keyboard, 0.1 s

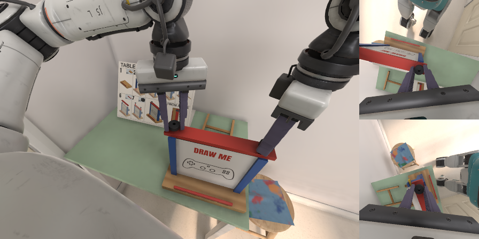R 206 267 188, 0 100 -1, -69 -1 -72, 31. L -15 267 251, 0 100 0, -99 0 -12, 30. Base. Camera 543, 0 70 71, 100 0 0

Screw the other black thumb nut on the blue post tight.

R> e1 z15 L> e12 x10
